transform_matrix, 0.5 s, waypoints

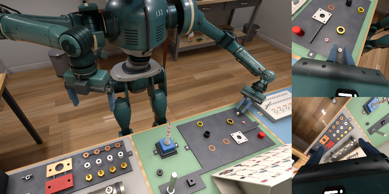R 399 -273 1142, 0 -1 -100, 50 86 -1, 110. L 387 443 845, 20 -68 -71, -97 -26 -2, 22. Base. Camera 829 -256 1539, -69 25 -68, 34 94 0
right matrix: -0.864 0.504 0.004 0.399 0.504 0.864 -0.014 -0.273 -0.010 -0.010 -1.000 1.142; gripper: 0.110
left matrix: 0.172 -0.965 0.196 0.387 -0.689 -0.260 -0.677 0.443 0.704 -0.019 -0.710 0.845; gripper: 0.022
base: 0.000 0.000 0.000

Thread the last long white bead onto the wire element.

right matrix: -0.864 0.504 0.003 0.399 0.504 0.864 -0.014 -0.273 -0.010 -0.010 -1.000 1.142
left matrix: 0.173 -0.965 0.197 0.387 -0.689 -0.262 -0.676 0.438 0.704 -0.019 -0.710 0.826
